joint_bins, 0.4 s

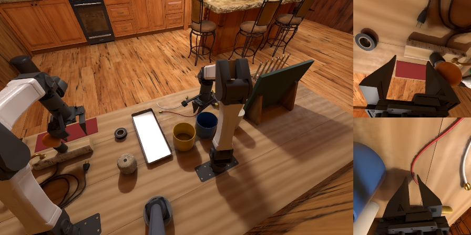R joints -19 18 108 55 89 55, 365 -363 21, 1 2 -100, 96 28 1, 24. L joints 12 25 74 82 91 13, 389 221 120, -1 2 -100, -1 100 2, 75. Camera -90 -32 641, 58 -27 -77, -41 -91 0

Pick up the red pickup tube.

127 132 131 124 128 129 68 128 128 128 128 128 128 255
